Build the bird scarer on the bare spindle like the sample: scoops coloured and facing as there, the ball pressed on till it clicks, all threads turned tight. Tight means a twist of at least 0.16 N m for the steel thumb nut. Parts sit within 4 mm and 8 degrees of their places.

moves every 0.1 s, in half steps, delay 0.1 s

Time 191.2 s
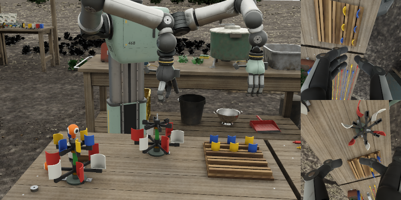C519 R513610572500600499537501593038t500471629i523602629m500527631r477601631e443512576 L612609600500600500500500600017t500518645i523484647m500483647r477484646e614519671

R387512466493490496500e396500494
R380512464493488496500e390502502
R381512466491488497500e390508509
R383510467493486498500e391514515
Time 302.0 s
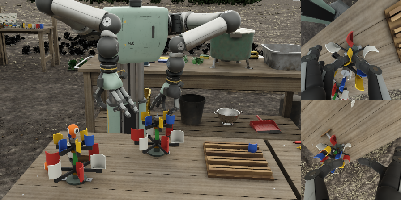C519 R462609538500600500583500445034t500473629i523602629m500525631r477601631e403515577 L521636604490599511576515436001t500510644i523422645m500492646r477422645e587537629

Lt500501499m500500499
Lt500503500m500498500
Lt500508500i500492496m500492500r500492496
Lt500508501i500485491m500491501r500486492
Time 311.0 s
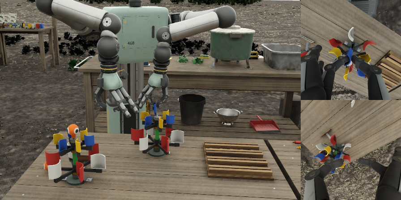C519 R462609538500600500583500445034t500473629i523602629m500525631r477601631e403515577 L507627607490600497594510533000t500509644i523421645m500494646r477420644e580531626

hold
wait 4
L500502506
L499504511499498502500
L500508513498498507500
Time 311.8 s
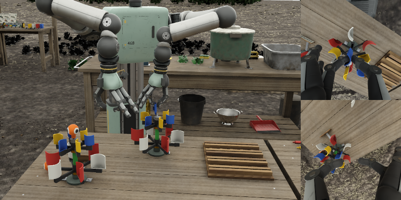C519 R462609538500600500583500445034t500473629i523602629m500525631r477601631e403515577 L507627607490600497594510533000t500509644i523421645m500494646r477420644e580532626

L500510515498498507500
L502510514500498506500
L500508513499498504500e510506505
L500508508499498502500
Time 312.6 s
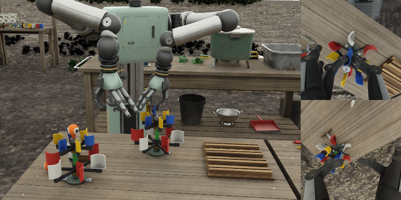C519 R462609538500600500583500445034t500473629i523602629m500525631r477601631e403515577 L507633610485599496593515535000t500509644i523421645m500494646r477420644e584536628

L503514503
L501512504
L501508504
L501504502
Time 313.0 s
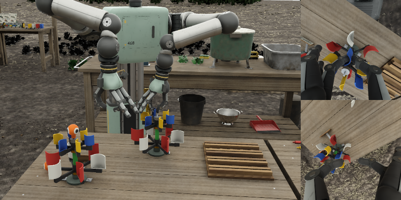C519 R462609538500600500583500445034t500473629i523602629m500525631r477601631e403515577 L507635610485599496593515535000t500509644i523421645m500494646r477420644e584538627

L501500502
hold
hold
Rt500499502i500499501m500502502r500501499
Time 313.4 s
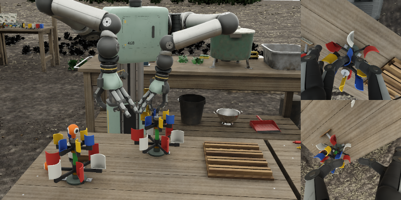C519 R462609538500600500583500445034t500473629i523602629m500525631r477601631e403515577 L507636610485599496592515535000t500509644i523421645m500494646r477420644e584539627

Rt500489510i500492506m500512510r500494504
Rt500473517i500482512m500530516r500484511
Rt500458515i500476515m500537514r500477513
Rt500463508i500479512m500532507r500482509
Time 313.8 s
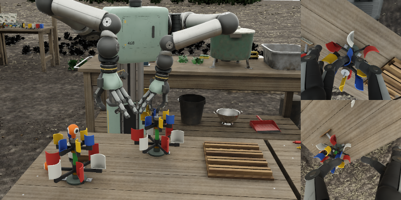C519 R462609538500600500583500445069t500458642i523591637m500544644r477589640e403515577 L507636610485599496593515535000t500509644i523421645m500494646r477420644e584539627

Rt500475501m500518501
Rt500487498m500512499r500496501
hold
Rt500498499
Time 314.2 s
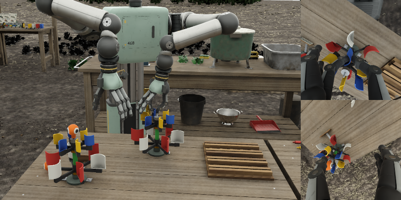C519 R462609538500600500583500445126t500426646i523575646m500570647r477575646e403515577 L507636610485599496593515535000t500509644i523421645m500494646r477420644e584539627

L499498502500496500500
L495498504500490500500
L490498503500482500500
L488500502500474500500
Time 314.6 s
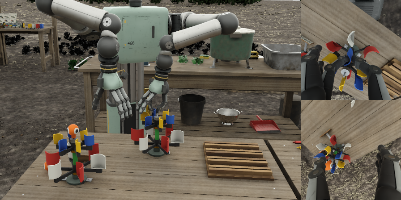C519 R462609538500600500583500445126t500425645i523575647m500574647r477575646e403515577 L506636610486599495591515539000t500509644i523421645m500494646r477420644e583539626

L487500500500474500500
L489498499500478500500
L494498502500486500500t500493497m500512495
Lt500500501m500501500
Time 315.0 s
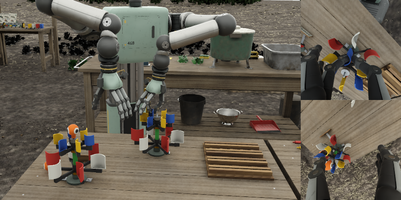C519 R462609538500600500583500445126t500425645i523575647m500574647r477575646e403515577 L504636609487599493583515553000t500509644i523421645m500494646r477420644e581540625

Lt500501500m500499500
hold
Lt500501499m500500499
Lm500500499
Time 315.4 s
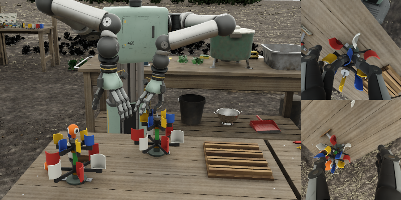C519 R462609538500600500583500445126t500425645i523575647m500574647r477575646e403515577 L504636609487599492582515555001t500511645i523421645m500492647r477420644e580540625

Lt500505499i500498499m500495499r500499499
Lt500509500i500488493m500490500r500488493
Li500484491m500491500r500484490
Lt500504501i500484490m500495501r500484490
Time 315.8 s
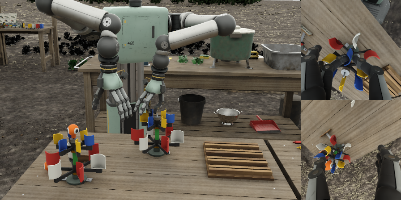C519 R462609538500600500583500445126t500425645i523575647m500574647r477575646e403515577 L504636609487599492582515555008t500514644i523419643m500488646r477417643e580540625

Li500487491r500488491
Li500491493r500492494
R494498502498500501500t500503500i500496500m500496500r500496500 L501490502i500494495
R481500500498496501500t500507500i500492500m500493500r500492500 L501474502e503478503
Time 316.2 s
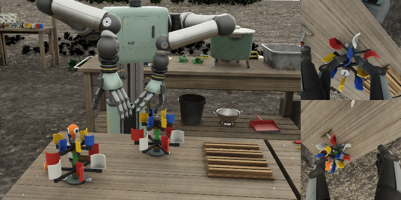C519 R462609538500600500583500445126t500425645i523575647m500574647r477575646e403515577 L504636609487599492582515555018t500518645i523401632m500483647r477400632e580540625

R462502499496490499500t500510500i500490500m500490500r500490500 L510452499500498500500i500498498r500498498e512464511
R441504497493484498500t500511500i500490500m500490500r500490500 L527430494500494500500e524452524
R425506496491480497500t500509500i500490500m500490500r500490500 L556428485504488499500
R414506493491476497500t500507500i500490500m500490500r500489500 L592436472505482496500
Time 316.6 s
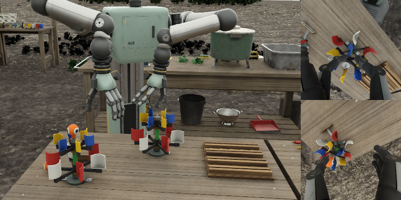C519 R454610537501600497587498450112t500434646i523564647m500564647r477564647e396516580 L506627608487599492581515557018t500518645i523398629m500483647r477399631e583533627

R410508492491476497500t500506499i500490499m500490499r500489499 L613452465506478494500e560458559
R403508492489474497500t500506499i500490499m500490499r500489499 L626460461506476494500e550448562
R403510496489474497500t500507499i500489500m500490500r500489500 L624466462506476494500e542460556
R401510499489474497500t500508499i500489500m500489500r500488500e418554554 L620468463505478494500e533474546
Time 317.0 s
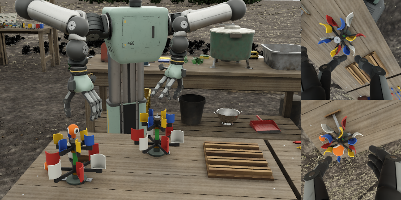C519 R434612534505599490594492468092t500442645i523552646m500552647r477551646e377521589 L529615601491599495571510569018t500518645i523398629m500483647r477399631e595523640

R398514502488474495500t500508500i500488500m500488500r500488501e415572564 L624472462504476493500e521466542
R400514508485474492500t500509500i500490500m500489500r500495500e419578575 L626474461506476492500e512468532
R407514518485474492500t500510500i500495500m500495500r500495500e429580582 L620478463506476492500e508482520
R412516527486472494500t500510500i500496500m500496500r500497500 L617484464504478493500e505494511
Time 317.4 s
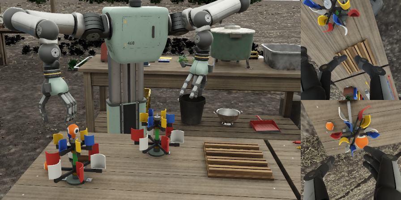C519 R413615534513597482598485488071t500450645i523539646m500539647r477538647e358536604 L555609593496600498558504581018t500518645i523398629m500483647r477399631e601516650

R422524539485470498500t500510500r500497500 L598498472502482493500e502502501
R437528548487468504500t500502500i500496500m500496500r500497500e462552581 L566510482501488496500
R459540557491468511500t500514498i500491499m500491499r500491499e476530564 L534514494501494498500
R484554557496472520500t500502500i500500501m500499500r500499500 L511508501499498498500
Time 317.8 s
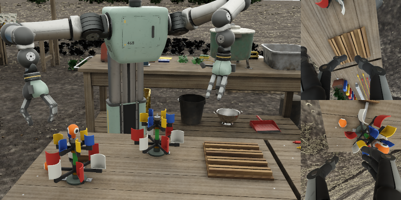C519 R395620541519595475598483511058t500460645i523535647m500535647r477536647e347551623 L575608586499600500547500589018t500518645i523398629m500483647r477399631e603516652

R502570547498478521500t500505500i500499500m500499500r500499500 L501502502
R507586536499484517500t500499500i500504500m500504500r500504500
R505592522499490511500t500499500m500503500
R500590515r500502500
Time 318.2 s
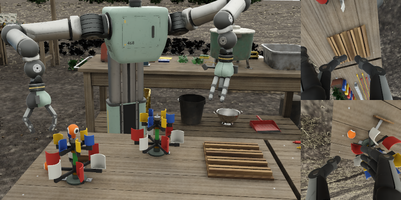C519 R394638551510596475596498529051t500464645i523533647m500533646r477534646e345553627 L577609586500600500546500589018t500518645i523398629m500483647r477399631e602517651

R499586511501498502500
R500574508499498502500
R502558506
R502540506
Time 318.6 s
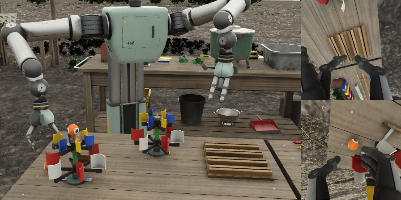C519 R393654552508597475595500531053t500464645i523535646m500535646r477535646e347551623 L576609586500600500546500589018t500518645i523398629m500483647r477399631e602516651

R501522504
R503508503
R501500504 L501498504
hold
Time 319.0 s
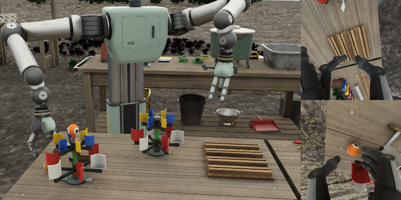C519 R394661552508597475595500531053t500463645i523535646m500535646r477535646e348551620 L576609586500600500546500589018t500518645i523398629m500483647r477399631e603516651

hold
hold
hold
R502496501
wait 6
R509510495500498500500
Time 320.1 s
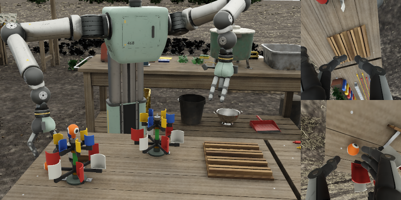C519 R394660552508597475595500531053t500463645i523535646m500535646r477535646e348551620 L576609586500600500546500589018t500518645i523398629m500483647r477399631e603516651

R515524489
R514536491502500499500
R511540495
R506536500e517508474
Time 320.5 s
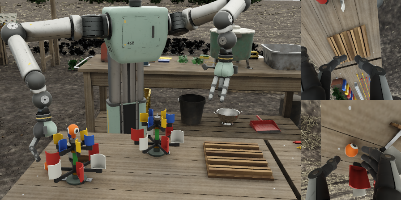C519 R396665550508597476595500531054t500463645i523535646m500535646r477535646e351550613 L576609586500600500546500589018t500518645i523398629m500483647r477399631e603516651

R501530504t500501500i500499500m500499500r500499500e514514483
R499518504t500505500i500495500m500495500r500495500e508510491
R501506502
Ri500495500m500495500r500495500
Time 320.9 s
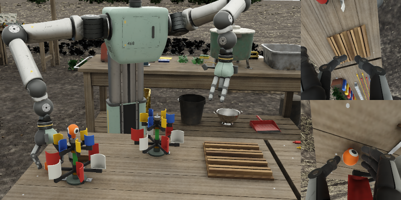C519 R397672550508597476595499531052t500464645i523534646m500534646r477534646e353552610 L576609586500600500546500589018t500518645i523398629m500483647r477399631e603516652

R502498501t500505500i500495500m500495500r500495500
Ri500495500m500495500r500495500
Rt500504500i500495500m500495500r500496500
Rt500504500i500495500m500495500r500496500
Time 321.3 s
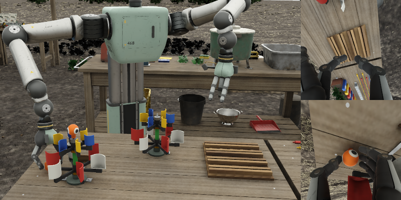C519 R397673550508597476595500531039t500470645i523527646m500527646r477527646e354552609 L576609586500600500546500589018t500518645i523398629m500483647r477399631e603516651

Rt500501500i500495500m500499500r500496500
Rt500499500i500496500m500501500r500496500
Ri500496500r500496500
Ri500496500r500496500
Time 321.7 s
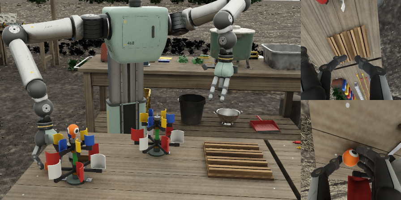C519 R397673550508597476595500531039t500470645i523522646m500527647r477523646e354552609 L576609586500600500546500589018t500518645i523398629m500483647r477399631e603516651

Ri500496500r500496500
Ri500496500r500496500
R501496504i500496500r500496500
R498484507i500496500r500496500
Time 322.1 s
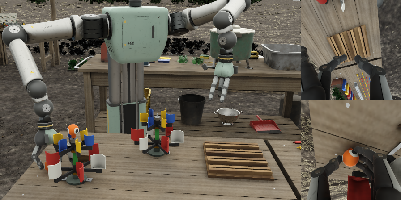C519 R397673550508597476595500531040t500470645i523518646m500527647r477519646e354552609 L576609586500600500546500589018t500518645i523398629m500483647r477399631e603516651

R495470512i500495500r500496500
R493458517i500495500r500496500
R495444516i500501500r500496500
R504420511500496500500i500501500r500496500
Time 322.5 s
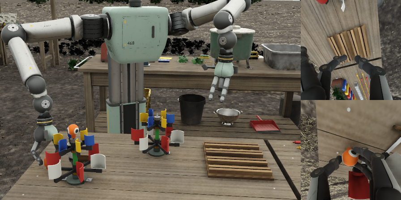C519 R396668552508597476595500531040t500469645i523514647m500527647r477514646e351551614 L576609586500600500546500589018t500518645i523398629m500483647r477399631e603516652

R514400512501492502500r500496500
R534396523503482503500r500496500
R555406535506468506500r500496500
R576430550507454508500r500496500
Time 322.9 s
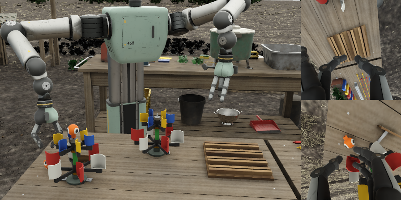C519 R398648555509597477593501538040t500469645i523515647m500527647r477510646e347549623 L576609586500600500546500589018t500518645i523398629m500483647r477399631e603517651

R589454558507446508500r500495500
R597466562509442508500t500503500i500498500m500498500r500500499
R600468561509440508500t500507499i500495499m500496500r500499499
R601468557508440506500t500502500i500496500m500497500r500498500e545486421
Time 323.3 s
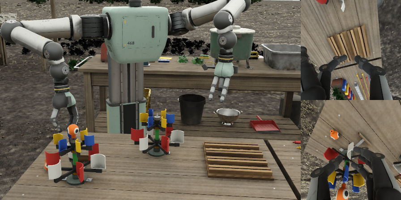C519 R419636568510599486568504573038t500470645i523514647m500526647r477506646e352548612 L576609586500600500546500589018t500518645i523398629m500483647r477399631e602517651

R602466554507440502500t500504500i500495500m500495500r500498501e554480418 Le497498497
R601466550507442502500t500504501i500495500m500495500e562476414
R605466547506440500500i500495500m500495500e580476413
R605466543506440498500t500505500i500495500m500495500e585468417
